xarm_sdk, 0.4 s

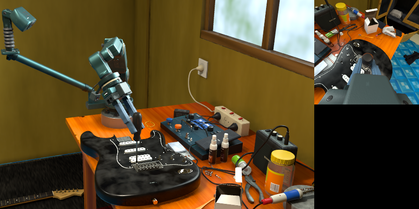R 456 -96 892, 55 34 -77, 52 -86 -1, 26. Camera 1474 -485 1359, -86 38 -34, 40 92 3
arm.set_servo_cartesian([455.6, -96.3, 892.2, -179.6, -40.0, 30.9])
arm.set_gripper_position(272)

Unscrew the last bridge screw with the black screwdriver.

arm.set_servo_cartesian([456.4, -95.2, 896.8, -180.0, -39.4, 4.3])
arm.set_gripper_position(0)
